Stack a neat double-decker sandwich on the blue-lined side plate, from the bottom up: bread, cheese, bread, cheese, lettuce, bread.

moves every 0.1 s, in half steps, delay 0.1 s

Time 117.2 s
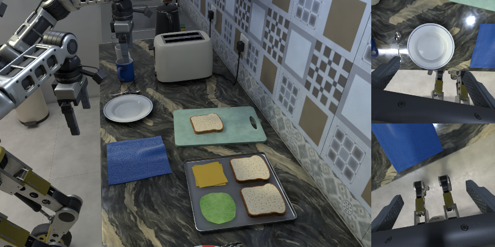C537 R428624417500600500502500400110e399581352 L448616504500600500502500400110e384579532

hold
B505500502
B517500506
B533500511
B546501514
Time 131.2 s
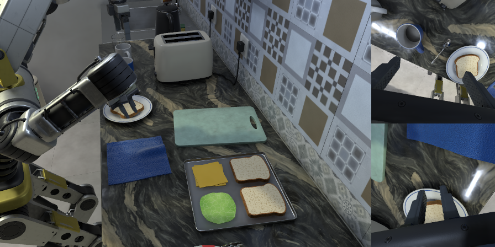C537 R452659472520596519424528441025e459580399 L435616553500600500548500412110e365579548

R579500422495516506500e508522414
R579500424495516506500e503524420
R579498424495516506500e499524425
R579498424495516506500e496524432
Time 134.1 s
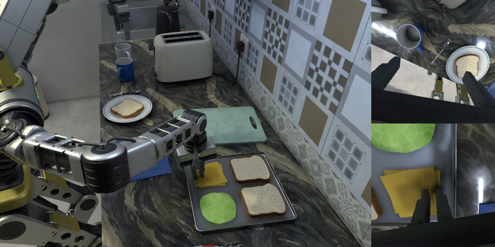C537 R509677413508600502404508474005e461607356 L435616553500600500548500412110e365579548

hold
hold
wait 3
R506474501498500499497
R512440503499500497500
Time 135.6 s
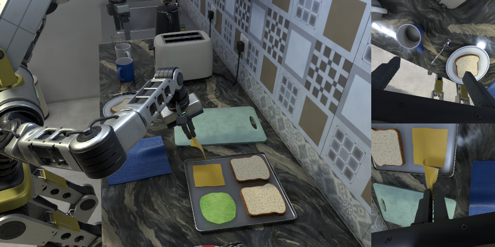C537 R502648430527596510411529465004e458597357 L435616553500600500548500412110e365579548

R437504590504484495500
R437504590504484495500
R437504590503484497500
R437504590503482497500e512476571
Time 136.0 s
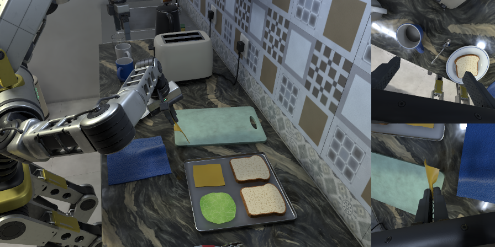C537 R488649450528595516416532456004e462592368 L435616553500600500548500412110e365579548

R437504590502482496500e507474576
R437506590502484496500e503478580
R439506591503484497500
R439502591504484495500
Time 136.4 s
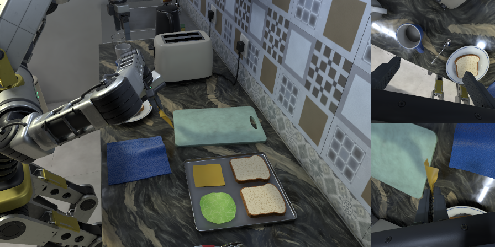C537 R474650470528594521424535446004e463587385 L435616553500600500548500412110e365579548

R438502588504484495500
R435504589503482497500
R437504590503482497500
R440504589504484495500e474496585
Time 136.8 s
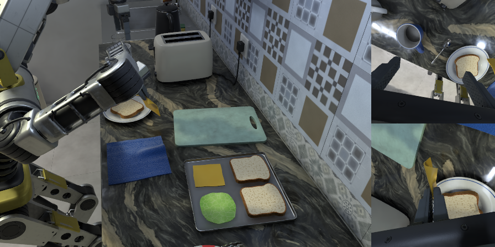C537 R459651492528592527433539436004e461586409 L435616553500600500548500412110e365579548

R443502582504486495500e471496579
R450502572502486496500e472502566
R459502556501488498500
R469502543503492499500
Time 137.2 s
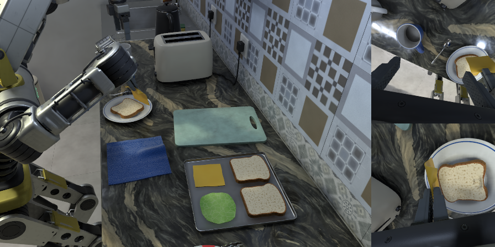C537 R447652508527591531441541431004e455586425 L435616553500600500548500412110e365579548

R483500523503496499500
hold
hold
hold
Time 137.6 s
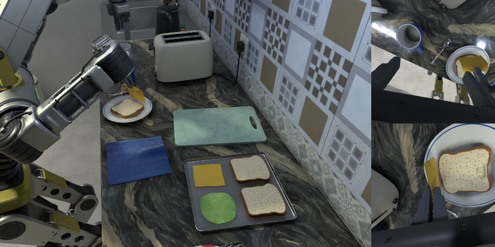C537 R445652511527591532442542430004e454586427 L435616553500600500548500412110e365579548

hold
hold
hold
hold
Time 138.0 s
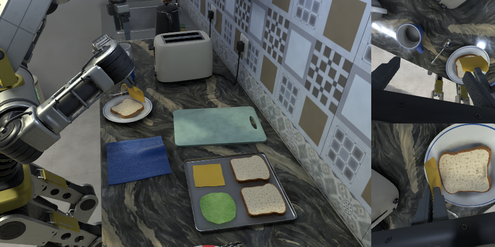C537 R445652511527591532442542430004e454586427 L435616553500600500548500412110e365579548

hold
hold
hold
hold
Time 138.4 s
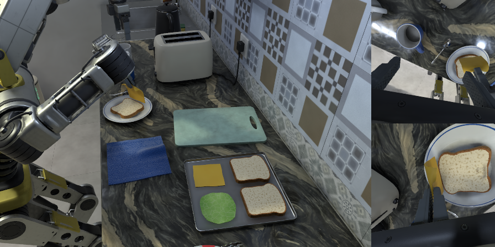C537 R445652511527591532442542430004e454586427 L435616553500600500548500412110e365579548

hold
hold
hold
hold
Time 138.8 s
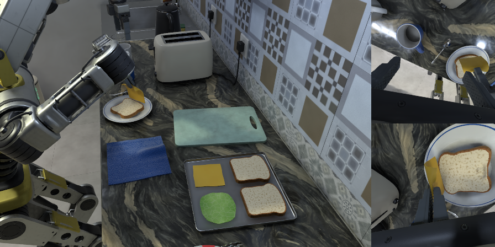C537 R445652511527591532442542430004e454586427 L435616553500600500548500412110e365579548

hold
hold
hold
R492514499503488497500
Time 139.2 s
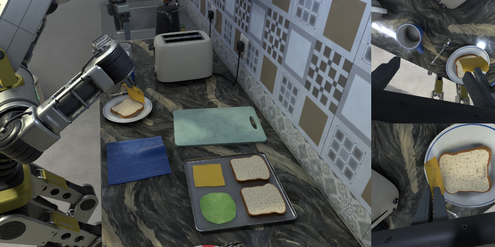C537 R445652511527591532442542430004e454586427 L435616553500600500548500412110e365579548

R483530494507476494500
R479540488507480494500
R480544482503490497500
R481546474497496503500
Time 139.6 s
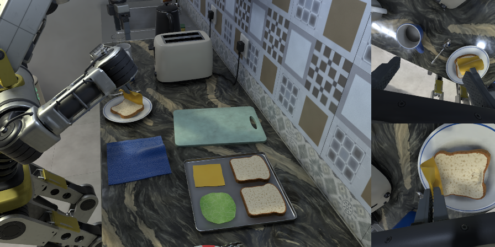C537 R442658509526588539452547425004e456588425 L435616553500600500548500412110e365579548

R479546469493500506500
R479542464490500507500
R478536466488500508500
R481528469488500508500
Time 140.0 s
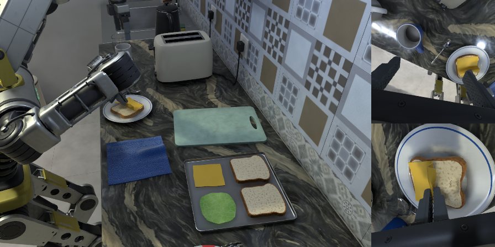C537 R437668502522591535451541423004e458591425 L435616553500600500548500412110e365579548

R486520478489500506500
R492510488
R497502497497500501511
R499496497
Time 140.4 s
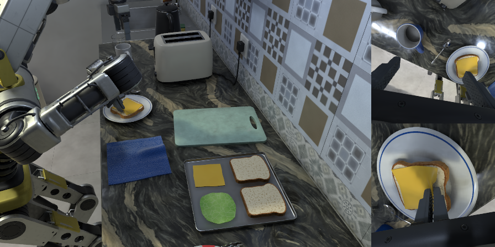C537 R435671498519594528450534420014e458592425 L435616553500600500548500412110e365579548

R499492497
hold
R500496500
hold
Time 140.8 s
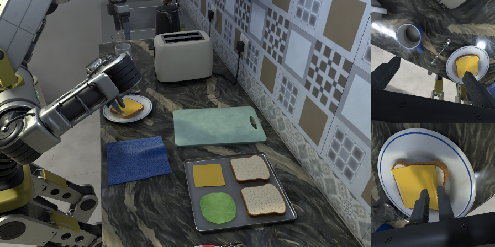C537 R434670498518594528450534420015e458592425 L435616553500600500548500412110e365579548

hold
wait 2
R497466492499506502512
R500434480499514502500e493460473
R525436463499518502500e503462451
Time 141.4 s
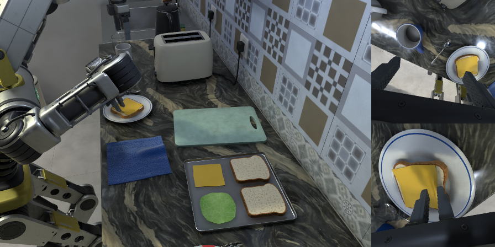C537 R434665497519594528447533422027e457588422 L435616553500600500548500412110e365579548

R556454449498522504500e515478432
R578478439498522505500e525496421
R587494439498520504500e525506421
R588502437497518503500
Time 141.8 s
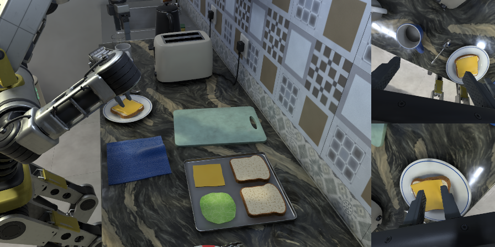C537 R447657485520595524435531431027e462586405 L435616553500600500548500412110e365579548

R590502438497518503500
R590502438498518504500
R591504436499518502500
R588502437497520501500
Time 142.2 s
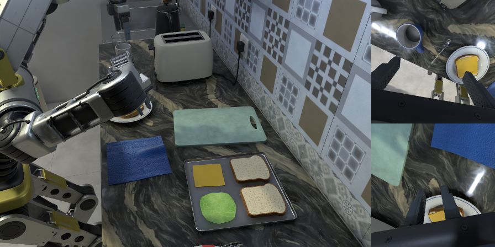C537 R467657471521596520425528440027e465590389 L435616553500600500548500412110e365579548

R590502438497520503500e500512447
R590502438497518503500
R590500438497518501500
R588502437497518501500
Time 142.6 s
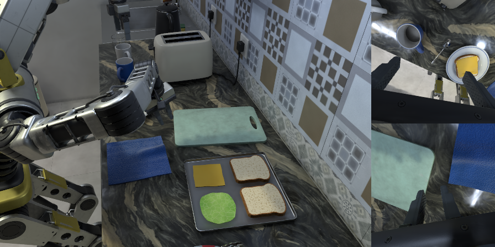C537 R484658459521597515417526450027e465593380 L435616553500600500548500412110e365579548

R588502437498520504500
R588502437498520504500
R589502439497518501500e500510487
R589502439497518501500e501508494
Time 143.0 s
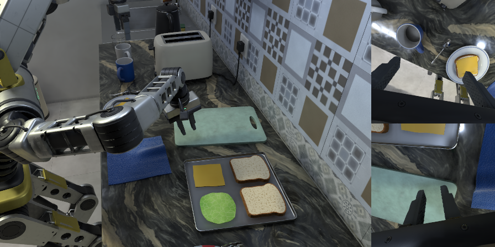C537 R504658445520597511410523462027e465597373 L435616553500600500548500412110e365579548

R590502438499520502500e504512500
R588508437498520504500
R585516440497518503500
R574528448497518501500
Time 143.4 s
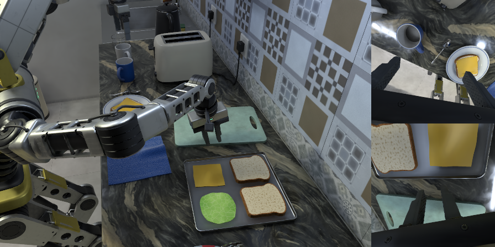C537 R524659431519598507405520475027e466600373 L435616553500600500548500412110e365579548

R562536456497516501500
R548538467497512501500
R534532478500510500500
R516518490
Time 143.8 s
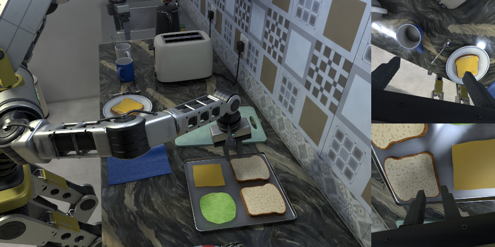C537 R538667420518598502402518487027e469607378 L435616553500600500548500412110e365579548

R504506495
hold
hold
R495518496498498499500
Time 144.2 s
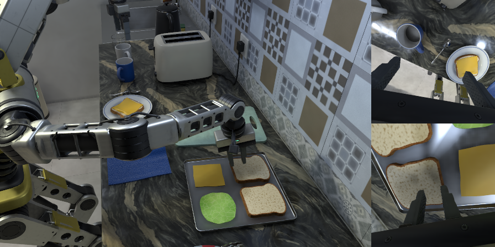C537 R539669419518598503402518489027e469607378 L435616553500600500548500412110e365579548

R491534491498496499500
R491536491
R497526497
R500516500
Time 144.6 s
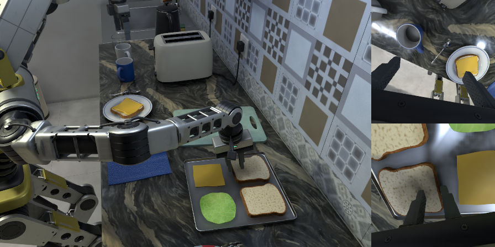C537 R538674418519598502403519487027e469609376 L435616553500600500548500412110e365579548

R500508500
hold
hold
R500502500500500500480
